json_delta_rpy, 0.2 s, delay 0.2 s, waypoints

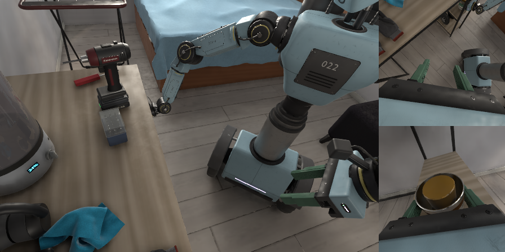R 282 -717 459, 67 -66 -34, -71 -70 -2, 84. L 542 -23 888, -9 -52 -85, -98 18 -1, 59. Camera 832 -164 1276, -63 -24 -74, -45 89 9

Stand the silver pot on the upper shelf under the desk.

{"right": {"position": {"x": 9.9, "y": -10.7, "z": -14.0}, "rotation": {"roll": 0.1, "pitch": 0.1, "yaw": 0.4}, "grip": 0.68}, "left": {"position": {"x": -0.7, "y": -0.4, "z": 0.4}, "rotation": {"roll": 0.1, "pitch": 0.1, "yaw": -0.1}}}
